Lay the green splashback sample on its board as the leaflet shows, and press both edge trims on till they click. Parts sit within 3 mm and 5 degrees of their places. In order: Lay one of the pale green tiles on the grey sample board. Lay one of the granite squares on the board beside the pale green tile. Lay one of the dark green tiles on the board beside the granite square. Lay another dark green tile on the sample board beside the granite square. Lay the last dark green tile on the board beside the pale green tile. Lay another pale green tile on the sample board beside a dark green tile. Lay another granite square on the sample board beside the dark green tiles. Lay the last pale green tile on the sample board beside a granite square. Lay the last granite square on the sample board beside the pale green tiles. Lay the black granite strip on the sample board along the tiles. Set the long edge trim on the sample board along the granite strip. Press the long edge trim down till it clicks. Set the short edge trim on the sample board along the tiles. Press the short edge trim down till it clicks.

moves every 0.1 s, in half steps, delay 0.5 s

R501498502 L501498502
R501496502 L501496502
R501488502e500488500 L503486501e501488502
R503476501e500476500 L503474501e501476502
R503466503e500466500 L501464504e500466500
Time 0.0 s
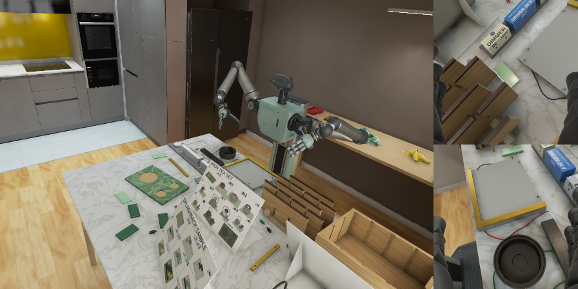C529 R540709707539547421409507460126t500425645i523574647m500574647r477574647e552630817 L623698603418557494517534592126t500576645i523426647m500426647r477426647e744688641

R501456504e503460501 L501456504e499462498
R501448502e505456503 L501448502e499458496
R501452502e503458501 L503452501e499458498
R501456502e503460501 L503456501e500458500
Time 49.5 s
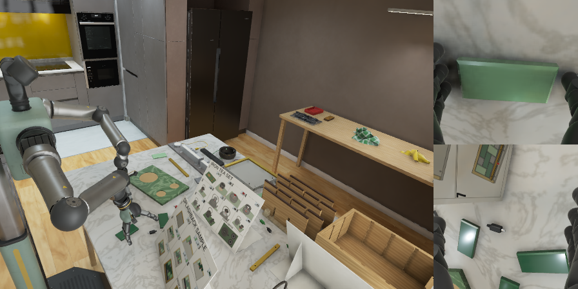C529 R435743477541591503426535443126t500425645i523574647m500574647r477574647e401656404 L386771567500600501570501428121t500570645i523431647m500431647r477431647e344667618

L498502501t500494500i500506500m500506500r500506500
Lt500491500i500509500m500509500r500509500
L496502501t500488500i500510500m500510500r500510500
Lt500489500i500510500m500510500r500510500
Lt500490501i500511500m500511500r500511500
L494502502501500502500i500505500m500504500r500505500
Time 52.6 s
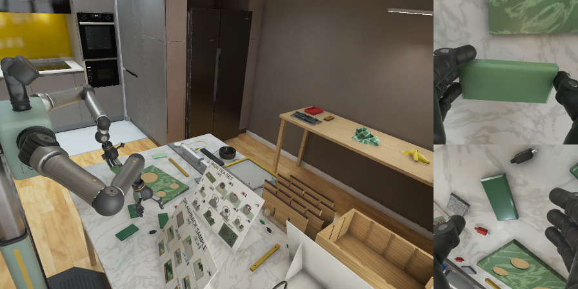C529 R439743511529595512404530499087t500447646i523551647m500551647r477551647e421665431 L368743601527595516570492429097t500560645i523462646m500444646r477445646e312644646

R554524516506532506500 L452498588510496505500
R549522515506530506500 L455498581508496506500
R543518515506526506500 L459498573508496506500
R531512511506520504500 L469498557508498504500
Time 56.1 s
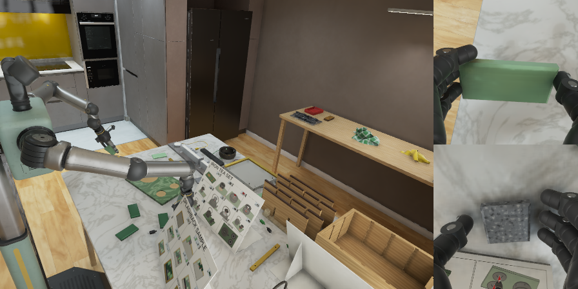C529 R479770531499600501419499559069t500456645i523543646m500543646r477543646e427670487 L343739651526590535574505433098t500560645i523463647m500444646r477445647e260645651

hold
R495500497
R495504497
R497506497
R497506497
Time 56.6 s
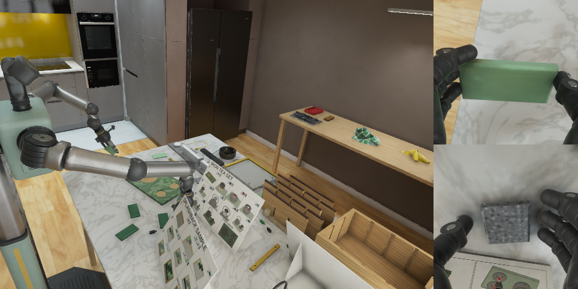C529 R479770531499600501419499559069t500456645i523543646m500543646r477543646e427670487 L343739651526590535574505433098t500560645i523463647m500444646r477445647e260645651

R497498497
hold
hold
hold
hold
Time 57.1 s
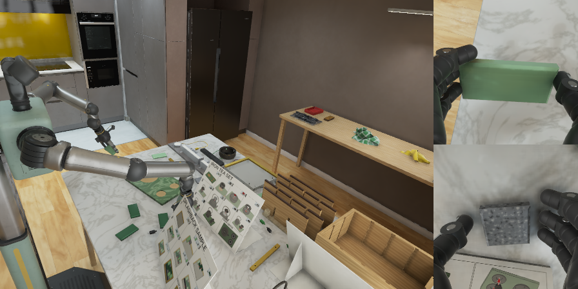C529 R478771531499600501419499559069t500456645i523543646m500543646r477543646e426671487 L343739651526590535574505433098t500560645i523463647m500444646r477445647e260644651

hold
R497500497t500503500i500497500m500497500r500497500
R497502497t500507500i500493500m500493500r500493500
Rt500510500i500490500m500490500r500490500
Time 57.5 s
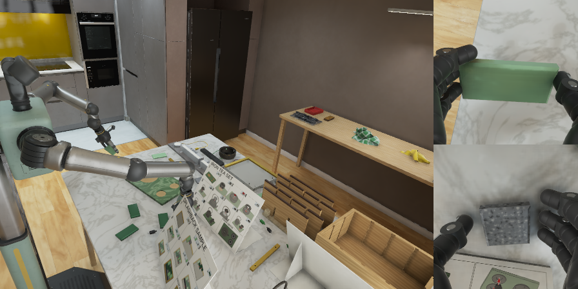C529 R478771531499600501419499559069t500456645i523543646m500543646r477543646e427671487 L343739651526590535574505433098t500560645i523463647m500444646r477445647e260645651

Rt500512500i500489500m500488500r500488500
Rt500512500i500488500m500488500r500488500
Rt500512500i500488500m500492500r500488500
Rt500501499i500501500m500501500r500501500
Rt500508498i500501499m500497499r500498499
Rt500516496i500498499m500493499r500495499
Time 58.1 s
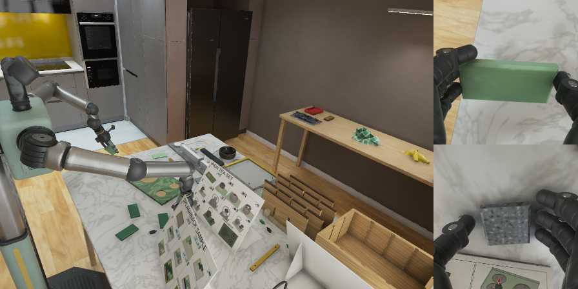C529 R478771531499600501419499559061t500459645i523537646m500537646r477538646e426671487 L343739651526590535574505433098t500560645i523463647m500444646r477445647e260644651

Rt500521495i500493498m500490498r500491498
Rt500519495m500489498
Rt500520495i500494499m500487498r500488498
R495498497 L501494497
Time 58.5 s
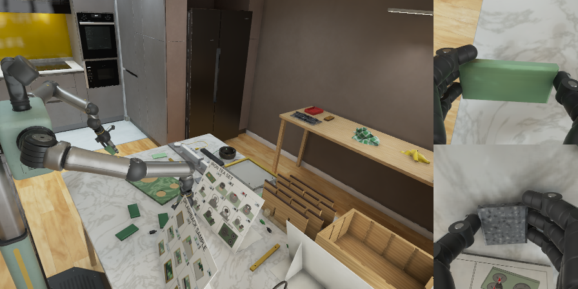C529 R479771531500600501419499559048t500464646i523525646m500530647r477530647e427670487 L343739651526590535574505433098t500560645i523463647m500444646r477445647e260645651

R492476496t500519495m500486497 L507480496
R489450493 L515460495501500497500m500519501
R484428491501496497500 L525440492501502496500
R478422492501490496500 L530426490500502494500
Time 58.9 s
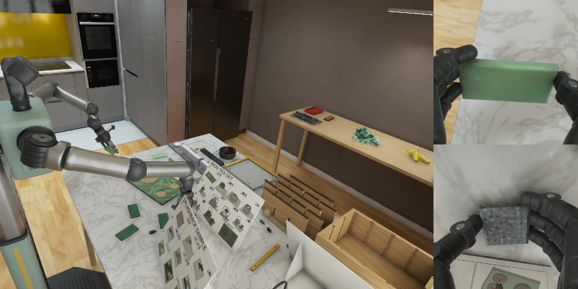C529 R479771530499600501419499559046t500467645i523522645m500531646r477531646e427671487 L343739651526590535574505433098t500560645i523463647m500444646r477445647e260645651

R475436496502480493500e512468456 L535420490500500494500
R470462498501472491500e507472458 L533424493500500494500
R466478499501468489500e504482463 L532434494500500494500
R466482501500466487500e504478467 L526444495501500496500
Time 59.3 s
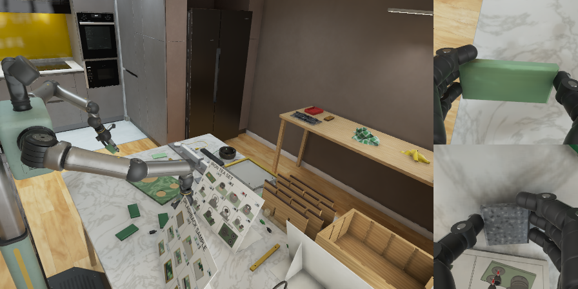C529 R478766530499600501419499559046t500468645i523518644m500532647r477531647e428668482 L345735651526590535574504433098t500560645i523463647m500444646r477445647e261643651

R466484499502466487500e504474467 L520456495501502497500
R466482501502466489500 L513468496501500497500
R466484499502466489500 L505484496501500497500
R466486499502466487500r500486497
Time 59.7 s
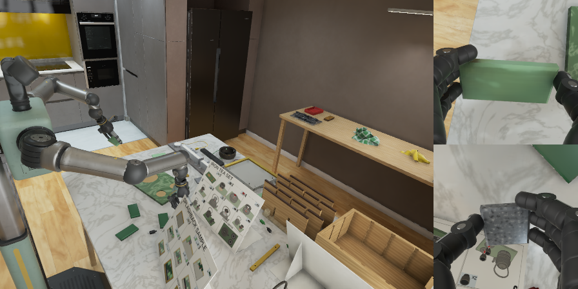C529 R473754529504600502413503549046t500468645i523518644m500532647r477531647e431662470 L351721649531589535574501432097t500560645i523463647m500445646r477445647e264638651

R468484498500468487500
R470484498498468488500
R470486498498466488500
R471486495499466490500
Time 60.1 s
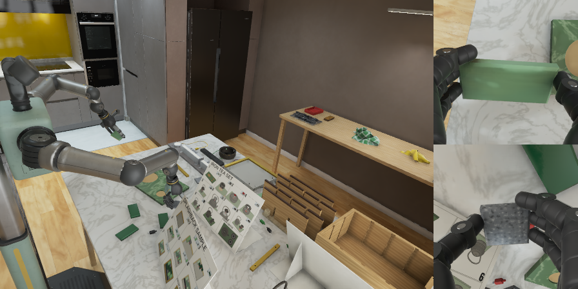C529 R466749530514599505403513523046t500468645i523518644m500532647r477531647e431657461 L357709648534587535573499432097t500560645i523463647m500445646r477445647e267634652

R475484494499466490500
R476484491496466489500
R475486489494466489500
R477486489492466490500
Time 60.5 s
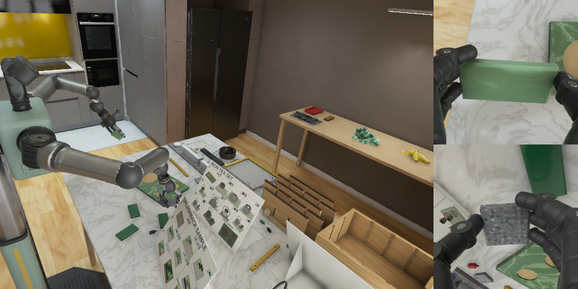C529 R459747530522597509403522498046t500468645i523518644m500532647r477531647e431655455 L358709648534587535573499432097t500560645i523463647m500445646r477445647e267634652

R479486488492466490500
R479486488490466491500
R480488486490466491500e499486490
R480488486490468491500
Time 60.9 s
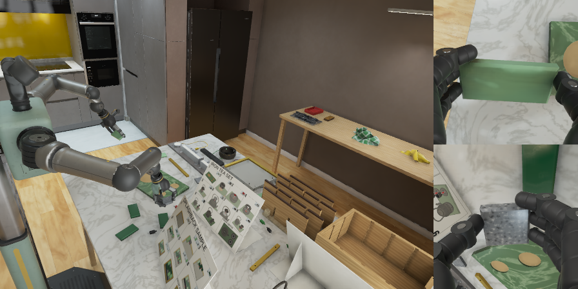C529 R454744529527595513409530472046t500468645i523518644m500532647r477531647e430654449 L358709648534587535573499432097t500560645i523463647m500445646r477445647e267634652

R480486486490468491500
R480486486490466491500
R482486485490466489500
R482488485490466489500
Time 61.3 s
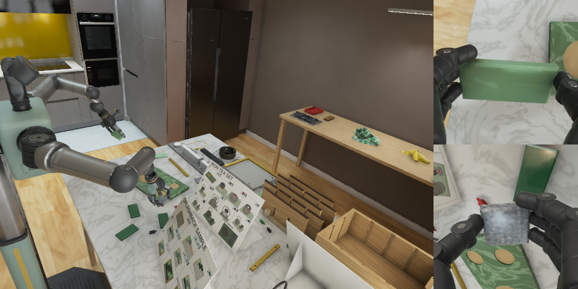C529 R449741527531594515422534448046t500468645i523518644m500532647r477531647e429653446 L358709648534587535573499432097t500560645i523463647m500445646r477445647e267634652

R482488485490468491500
R480488486490468491500
R480488486490470491500
R485488486491474492500
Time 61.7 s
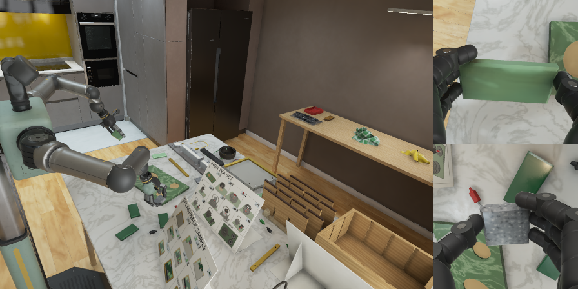C529 R446739524534593516441535427046t500468645i523518644m500532647r477531647e428650443 L358709648534587535573499432097t500560645i523463647m500445646r477445647e267634652

R489490491494480496500
R492494494497486497500
hold
R497498497
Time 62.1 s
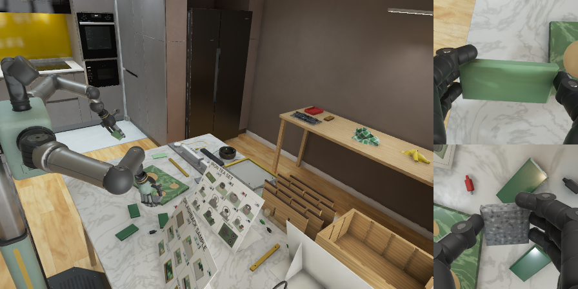C529 R442736521537591518464532413046t500468645i523518644m500532647r477531647e427649439 L358709648534587535573499432097t500560645i523463647m500445646r477445647e267634652

hold
hold
hold
hold
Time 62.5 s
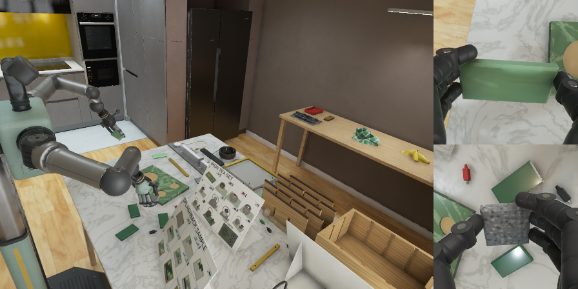C529 R440734520538590520480529407046t500468645i523518644m500532647r477531647e426649436 L358709648534587535573499432097t500560645i523463647m500445646r477445647e267634652

R498498501
R500498500t500517496m500484496
R500498500
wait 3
B499502500
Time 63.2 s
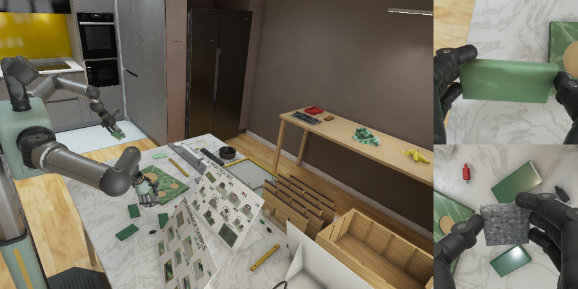C529 R439735519538590520480529406046t500468645i523518644m500532647r477531647e426649436 L358709648534587535573499432097t500560645i523463647m500445646r477445647e267634652

B495508501
B490516501
R492494501499498498500 B485525501
B480533502
B476539503
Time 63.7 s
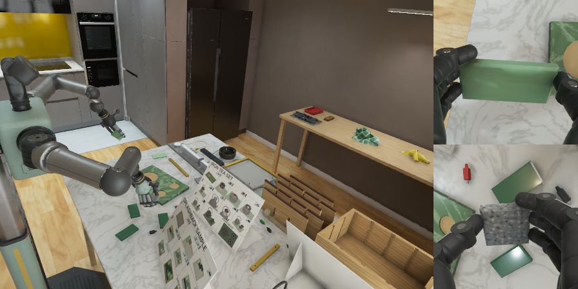C529 R440735520538590520480529406046t500468645i523518644m500531647r477531647e426649436 L358709648534587535573499432097t500560645i523463647m500445646r477445647e267634652

B472545503
B469550503
B467554504
B466556504
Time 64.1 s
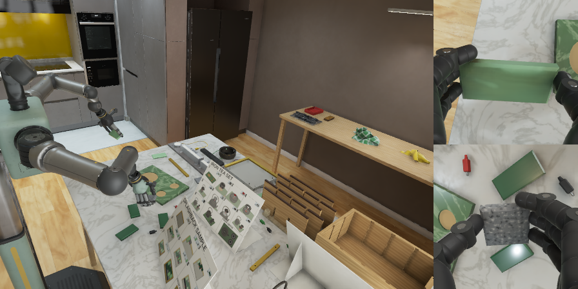C529 R434735522538590520481529406046t500468645i523518644m500531647r477531647e419649439 L351709651534587536573499432097t500560645i523463647m500445646r477445647e259634654

B465557504
B464557504
B465556504
B467553503
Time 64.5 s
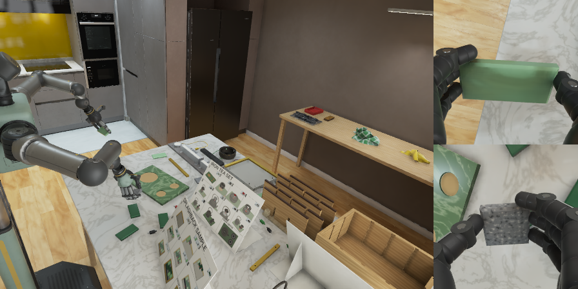C529 R412735533538590520482529406046t500468645i523518644m500531647r477531647e399649449 L328709661534587536574499433097t500560645i523463647m500445646r477445647e237634663

B470549503
B473545503
R501500497 B477537502
B481531502
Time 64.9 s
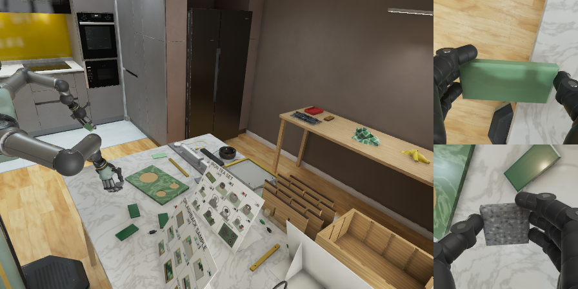C529 R384734546538590521483529406046t500468645i523518644m500531647r477531647e372649462 L299709673533587536575499434097t500560645i523463647m500445646r477445647e208634674

B486523502
B491515501
B495507500
B499504498
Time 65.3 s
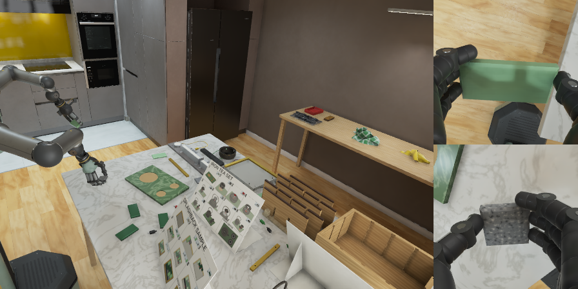C529 R360734557538590521484529406046t500468645i523518644m500531647r477531647e349649473 L273709683533587536575498434098t500560645i523463647m500445646r477445647e183634683

B500506492
B500511485
B500517478
B501523472
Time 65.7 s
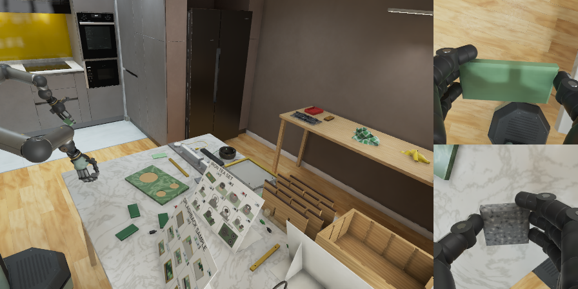C529 R348734562538590521485529405046t500468645i523518644m500531647r477531647e338649478 L261709688533587536576498435098t500560645i523463647m500445646r477445647e171634687

B501528465
B501533459
B502537453
B502541447
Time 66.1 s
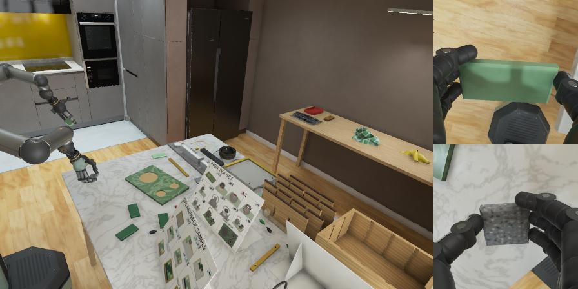C529 R348735561538590521482529406046t500468645i523518644m500531647r477531647e334649477 L264709688534587536574499433098t500560645i523463647m500445646r477445647e172634690

Lt500480501 B502545443
L496498499 B503548439
B504552434
B504556428
